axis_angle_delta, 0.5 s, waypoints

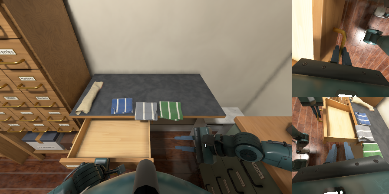R 338 -129 934, 34 74 -57, 85 1 52, 24. L 272 168 781, 30 0 -95, -95 -1 -30, 10. Base. Head 0 42. Camera 114 0 1380, 74 0 -67, 0 -100 0

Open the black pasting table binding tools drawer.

right position: -0.1 0.0 0.0
left position: -1.6 0.1 0.1; rotation: 0.35 0.87 -0.35 1.4; gripper: 0.0
base: 0.0 0.0 0.0
